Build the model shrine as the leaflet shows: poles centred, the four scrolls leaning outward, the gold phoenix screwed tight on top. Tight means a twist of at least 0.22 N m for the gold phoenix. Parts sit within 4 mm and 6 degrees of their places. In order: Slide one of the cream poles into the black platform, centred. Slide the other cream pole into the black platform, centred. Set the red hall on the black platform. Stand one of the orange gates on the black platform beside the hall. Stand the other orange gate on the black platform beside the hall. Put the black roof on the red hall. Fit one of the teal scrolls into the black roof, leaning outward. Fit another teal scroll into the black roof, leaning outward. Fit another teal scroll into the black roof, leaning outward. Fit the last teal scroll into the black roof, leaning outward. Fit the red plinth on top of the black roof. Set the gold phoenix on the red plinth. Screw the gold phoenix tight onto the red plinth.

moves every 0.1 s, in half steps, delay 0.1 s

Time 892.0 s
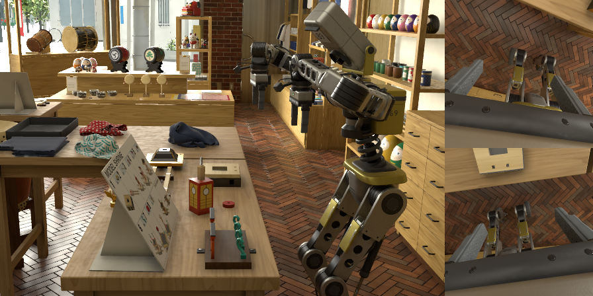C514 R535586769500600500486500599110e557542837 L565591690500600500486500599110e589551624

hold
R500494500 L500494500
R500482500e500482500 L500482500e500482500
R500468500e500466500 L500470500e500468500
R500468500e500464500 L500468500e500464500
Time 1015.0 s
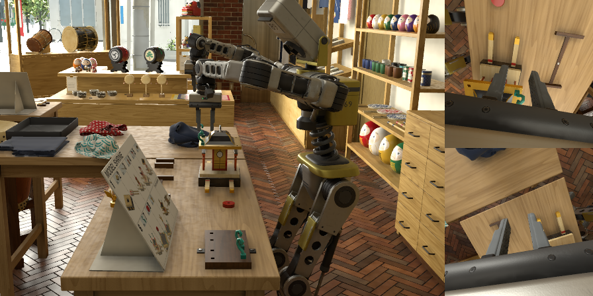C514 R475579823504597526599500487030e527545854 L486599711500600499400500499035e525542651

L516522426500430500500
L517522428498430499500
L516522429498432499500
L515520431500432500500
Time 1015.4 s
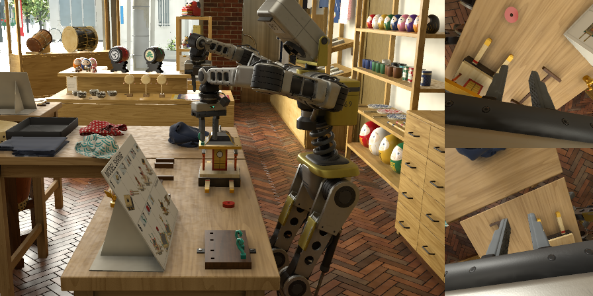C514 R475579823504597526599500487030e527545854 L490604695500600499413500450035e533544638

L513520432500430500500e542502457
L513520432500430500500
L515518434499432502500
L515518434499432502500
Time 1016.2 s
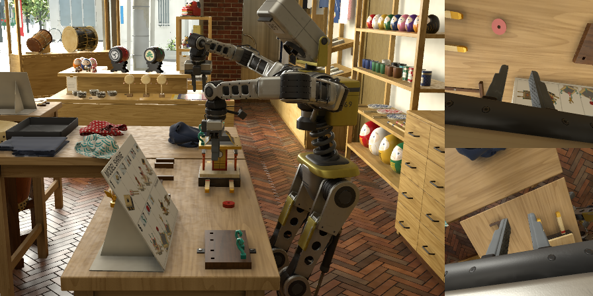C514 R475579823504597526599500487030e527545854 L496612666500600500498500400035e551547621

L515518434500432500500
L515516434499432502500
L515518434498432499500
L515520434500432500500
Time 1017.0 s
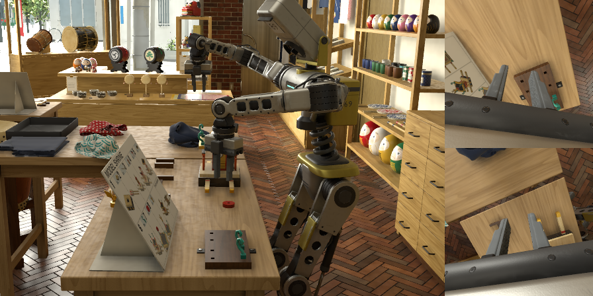C514 R475579823504597526599500487030e527545854 L503621635500600500588500453035e571554612

L517520425499432502500
L518520423500432500500e526508494
L517520422500432500500e522506495
L516520419500432500500e521504497
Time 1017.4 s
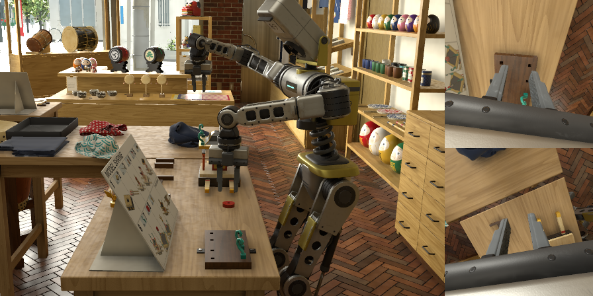C514 R475579823504597526599500487030e527545854 L506625621500600500600500495035e576556611

L520522415500432500500
L520522412500432500500
L520526412500436500500
L519526416498442499500
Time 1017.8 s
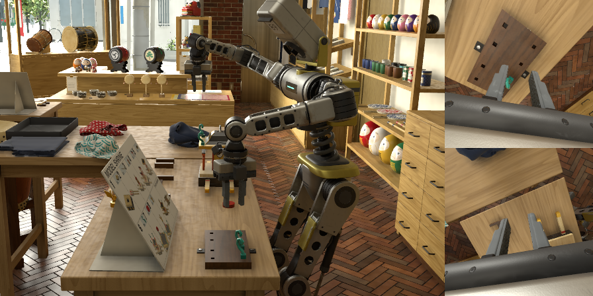C514 R475579823504597526599500487030e527545854 L510629603500600500589500545035e580557610

L514522438498456499500
L507516464500472500500
L503510484499488502500
L501504496499496502500
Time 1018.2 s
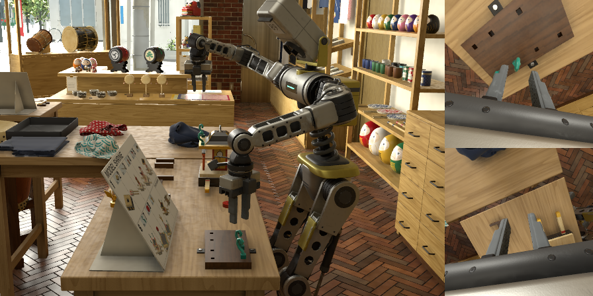C514 R475579823504597526599500487030e527545854 L513634589500600500568500573035e579559610

L500500500
hold
hold
hold
L499512502
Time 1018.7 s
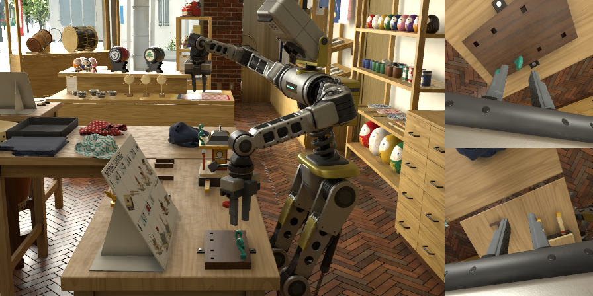C514 R475579823504597526599500487030e527545854 L513635589500600500568500573035e579559610

L499526502
L500540500501498498500
L499548502
L499546502
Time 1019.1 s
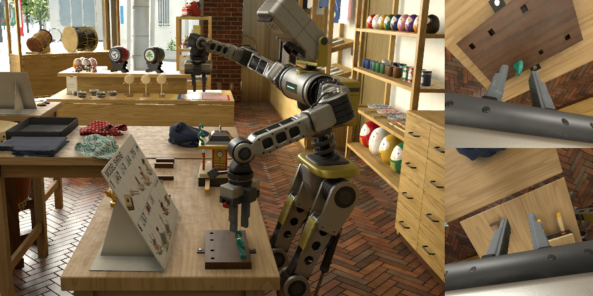C514 R475579823504597526599500487030e527545854 L513641589500600500567500574035e577560610

L500538500
L500526500
L500516500
L501508498
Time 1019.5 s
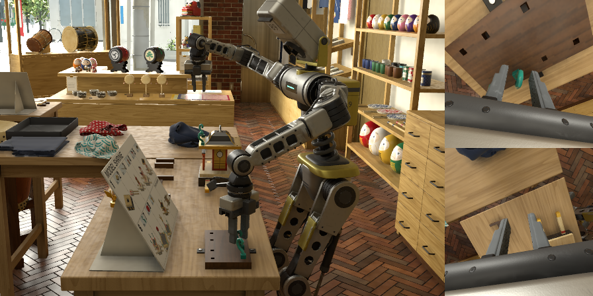C514 R475579823504597526599500487030e527545854 L513648589500600500567500574035e574563611

hold
hold
L500500500500500500465
hold
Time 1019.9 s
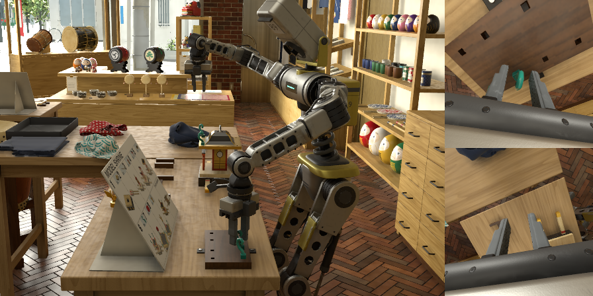C514 R475579823504597526599500487030e527545854 L513649589500600500567500574031e574563611

hold
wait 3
L500492500
L500484503
L500470518500508500500
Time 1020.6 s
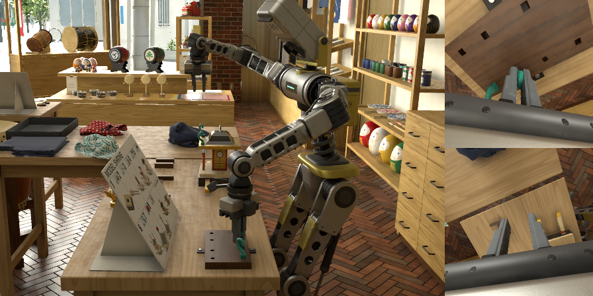C514 R475579823504597526599500487030e527545854 L513648589500600500567500574008e575563611

L502460538500518500500
L501460569500534500500e525480498
L503464592500546500500
L504468603498552499500
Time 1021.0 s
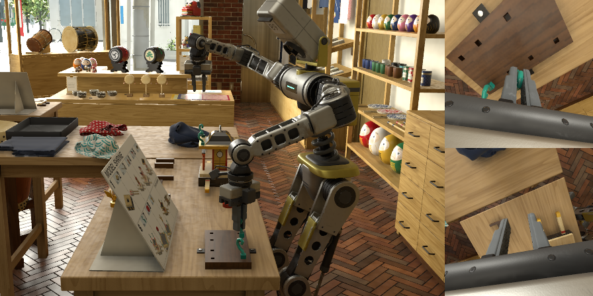C514 R475579823504597526599500487030e527545854 L513641597500600500577500564008e579560610

L504472603500556500500
L502472605501560498500
L502472605501562498500
L502470605500566500500
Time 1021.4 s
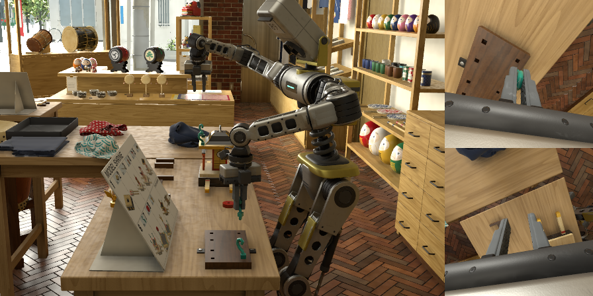C514 R475579823504597526599500487030e527545854 L514635619500600499596500528008e582559610

L504472603500568500500
L504472603501568498500e465478507
L502474602501568498500
L502474599500568500500
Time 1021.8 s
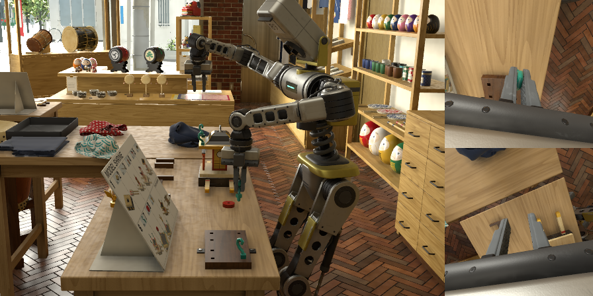C514 R475579823504596526599500487030e527545854 L514628644500600499596500472008e574554611

L503474598500568500500
L503474595501568498500
L502474596501568498500
L503474598501568498500
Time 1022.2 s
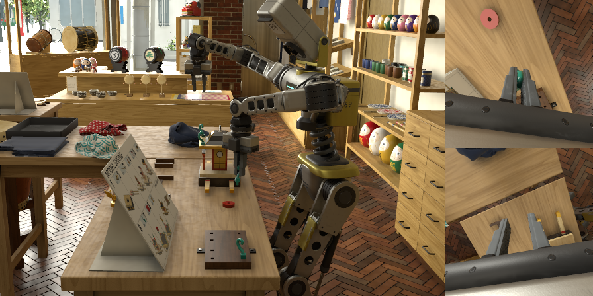C514 R475579823504597526599500487030e527545854 L515622665500600499570499428008e562550615

L503474598501568498500e428470541
L503474598501568498500
L504472600500568500500
L504472603502568501500
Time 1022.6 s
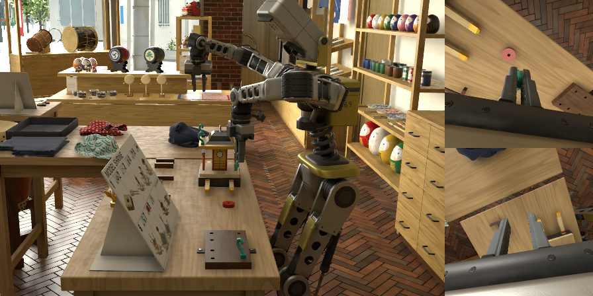C514 R475579823504597526599500487030e527545854 L516616686500600499526499403008e546544626

L502472602503566500500
L502472602501564498500
L502472605501562498500e437480586
L504474606503560500500e444480589
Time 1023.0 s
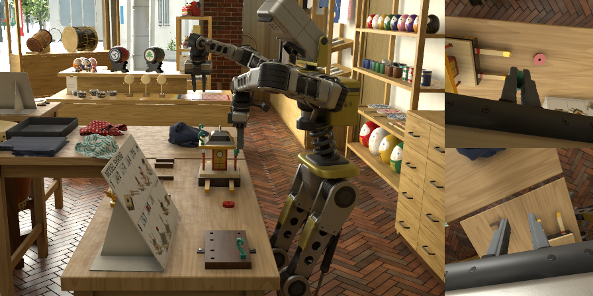C514 R475579823504596526599500487030e527545854 L516611705500600499482499402008e534542637

L502476605502556501500
L504482600502550501500
L504490590501544498500
L503504564501532498500
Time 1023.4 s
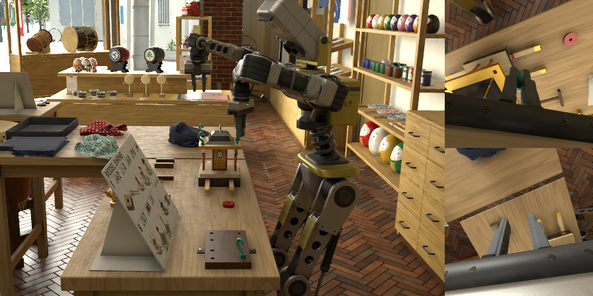C514 R475579823504597526599500487030e527545854 L517606731500600500440500420008e522539662

L500514537502520501500
L498512514
hold
L500500500500500500500
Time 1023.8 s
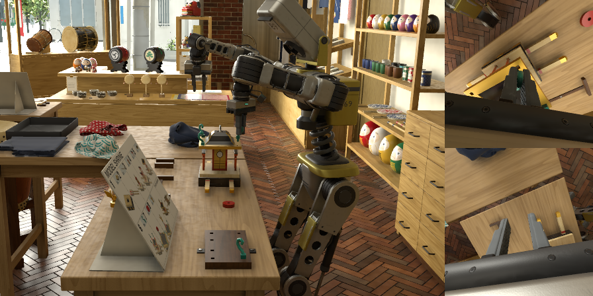C514 R475579823504597526599500487030e527545854 L518607738500600500430500428008e520540666

L500500500
hold
L501504498
L501506498498500499500
L498508499
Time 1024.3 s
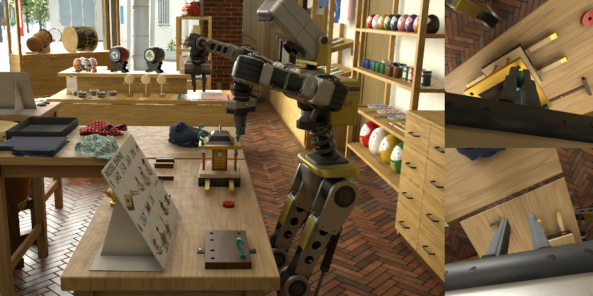C514 R475579823504597526599500487030e527545854 L518608737500600500430500428008e520541666

L498508499
L500508500498500499500
L500508500
L500508500
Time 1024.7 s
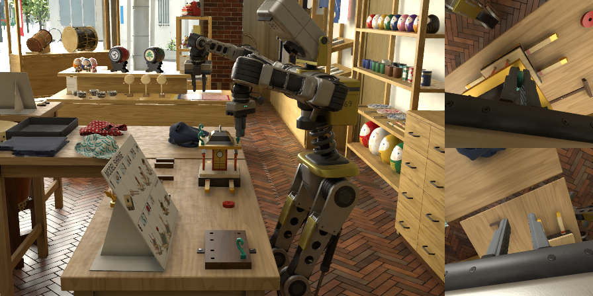C514 R475579823504597526599500487030e527545854 L518610737501600499430500428008e519542667

L500508500
L500508500
L500510500
L500510500
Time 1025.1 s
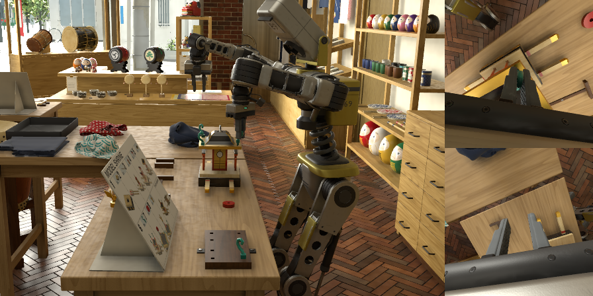C514 R475579823504597526599500487030e527545854 L518611737501600499430500428008e519542667

L500510500
L500510500
L499508502
L499506502
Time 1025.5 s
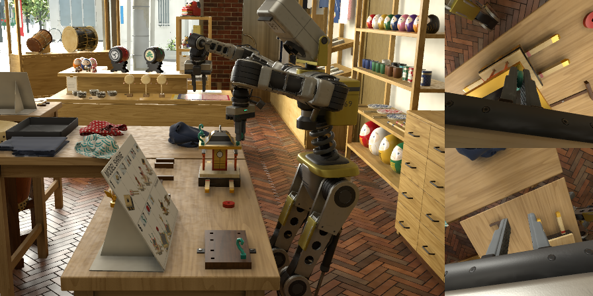C514 R475579823504597526599500487030e527545854 L517614737501600499430500428008e519544667

hold
hold
hold
L500500500500500500522
hold
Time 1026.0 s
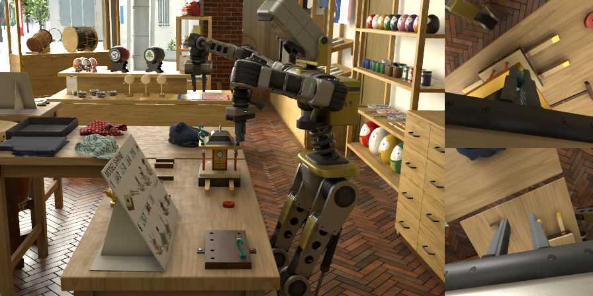C514 R475579823504597526599500487030e527545854 L517614738501600499430500428019e519544668

hold
hold
hold
hold
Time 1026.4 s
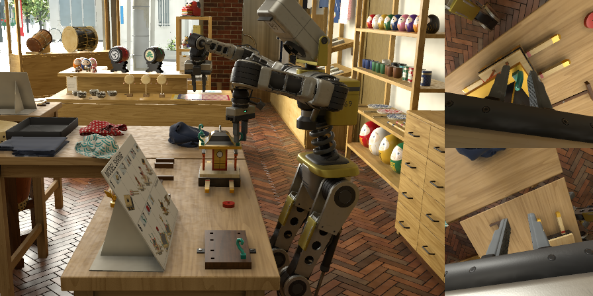C514 R475579823504597526599500487030e527545854 L517614738501600499430500428030e519544668

hold
L500488500
L500472500
L498448499
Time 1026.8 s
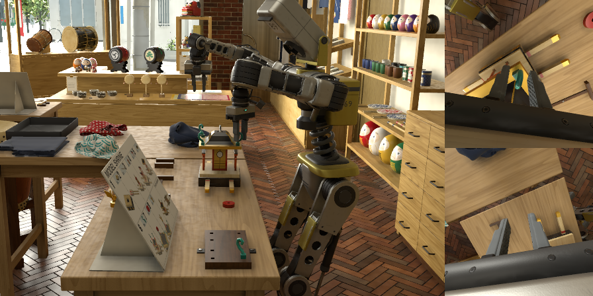C514 R475579823504597526599500487030e527545854 L517611737501600499430500428030e519542667

L499430492500498500500
L501432459498484499500
L503450426498470496505
L502476402498460496500
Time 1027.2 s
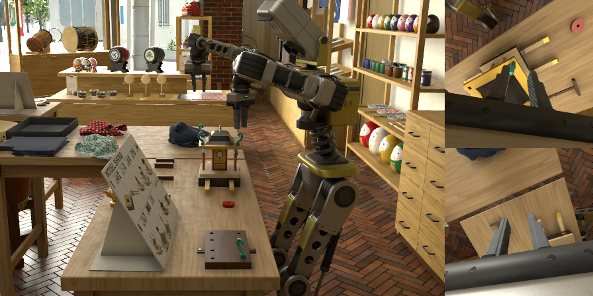C514 R475579823504597526599500487030e527545854 L518598729502600498439500421036e524536658

L503498395498454496500
L505514393497452495500
L505522396497450495500e559508416
L503524398497446495500
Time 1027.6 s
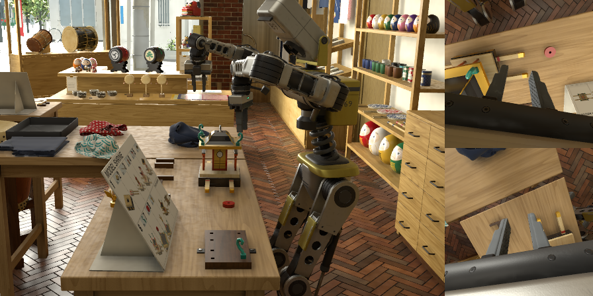C514 R475579823504597526599500487030e527545854 L518599709505600499465501406035e532537643

L503524398498444493500
L503524398498442493500
L503524398500442494500
L503524398501440493500
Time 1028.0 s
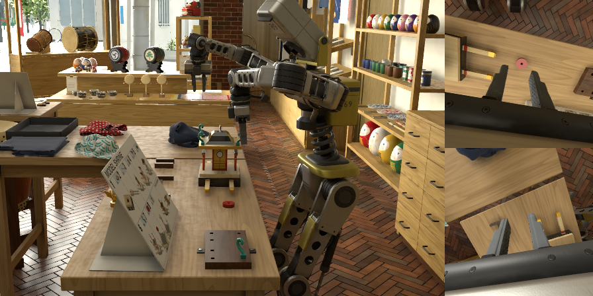C514 R475579823504597526599500487030e527545854 L519605685510599502513501401035e551543622

L503524398501438493500
L502524399501436493500
L502524399502436494500
L501524401502434494500
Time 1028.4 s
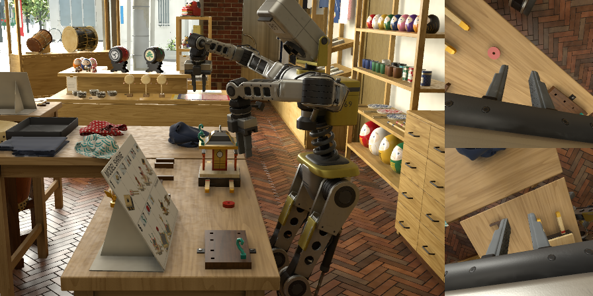C514 R475579823504597526599500487030e527545854 L520609666513599508552501414035e565549615

L499524399504434495500e571522482
L499524399504436495500
L499522399505436497500
L499524399505436497500
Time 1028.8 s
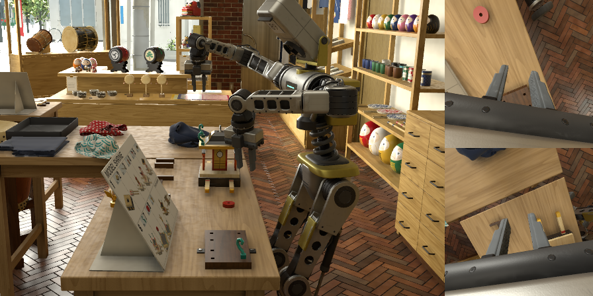C514 R475579823504597526599500487030e527545854 L520614644510598518586500449035e580554610

L498524398504436498500
L496522397504436498500
L495522398506438500500
L495522398506442500500
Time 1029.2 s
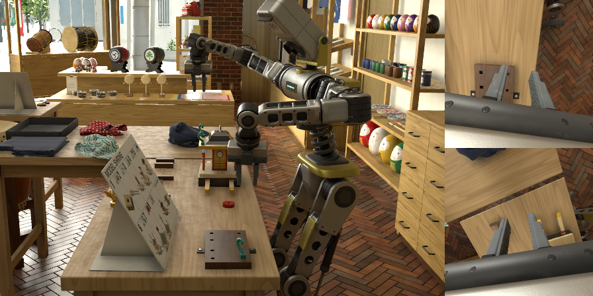C514 R475579823504597526599500487030e527545854 L519619622501597525600500495035e590559609

L496522397504444501500
L496522397504444501500
L496524397505446504500
L495526395505450504500
